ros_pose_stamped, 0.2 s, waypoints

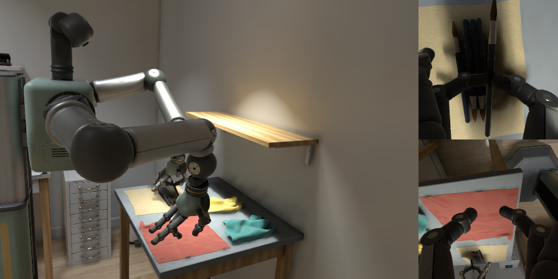R 366 -372 109, -1 25 -97, -100 0 1, 30, tips 0 -25 145, 23 103 129, 0 23 147, -23 98 133. L 481 112 53, 4 40 -92, 99 -14 -2, 3, tips 0 14 129, 23 -78 145, 0 -7 130, -23 -89 140. Base. Camera 72 -1086 560, 42 88 -22, 91 -42 7
right_pose: {position: {x: 0.3658, y: -0.3716, z: 0.1087}, orientation: {x: -0.702, y: 0.701, z: 0.094, w: 0.085}}
right_gripper: {position: 0.0304}
right_thumb: {thumb_x: 0.0000, thumb_y: -0.0249, thumb_z: 0.1449}
right_index: {index_x: 0.0230, index_y: 0.1028, index_z: 0.1291}
right_middle: {middle_x: 0.0000, middle_y: 0.0232, middle_z: 0.1468}
right_ring: {ring_x: -0.0230, ring_y: 0.0979, ring_z: 0.1333}
left_pose: {position: {x: 0.4814, y: 0.1122, z: 0.0528}, orientation: {x: -0.739, y: -0.642, z: -0.149, w: 0.142}}
left_gripper: {position: 0.0029}
left_thumb: {thumb_x: 0.0000, thumb_y: 0.0136, thumb_z: 0.1287}
left_index: {index_x: 0.0230, index_y: -0.0776, index_z: 0.1455}
left_middle: {middle_x: 0.0000, middle_y: -0.0070, middle_z: 0.1305}
left_ring: {ring_x: -0.0230, ring_y: -0.0886, ring_z: 0.1403}
base: {forward: 0.0000, left: 0.0000, turn_left: 0.000}

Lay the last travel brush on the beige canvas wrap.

right_pose: {position: {x: 0.3656, y: -0.3714, z: 0.1085}, orientation: {x: -0.703, y: 0.701, z: 0.089, w: 0.081}}
right_gripper: {position: 0.0306}
right_thumb: {thumb_x: 0.0000, thumb_y: -0.0256, thumb_z: 0.1455}
right_index: {index_x: 0.0230, index_y: 0.1025, index_z: 0.1295}
right_middle: {middle_x: 0.0000, middle_y: 0.0231, middle_z: 0.1468}
right_ring: {ring_x: -0.0230, ring_y: 0.1025, ring_z: 0.1286}
left_pose: {position: {x: 0.4621, y: 0.1065, z: 0.0444}, orientation: {x: -0.736, y: -0.644, z: -0.147, w: 0.147}}
left_gripper: {position: 0.0007}
left_thumb: {thumb_x: 0.0000, thumb_y: 0.0099, thumb_z: 0.1264}
left_index: {index_x: 0.0230, index_y: -0.0775, index_z: 0.1455}
left_middle: {middle_x: 0.0000, middle_y: -0.0014, middle_z: 0.1265}
left_ring: {ring_x: -0.0230, ring_y: -0.0883, ring_z: 0.1405}
base: {forward: 0.0001, left: -0.0001, turn_left: 0.001}
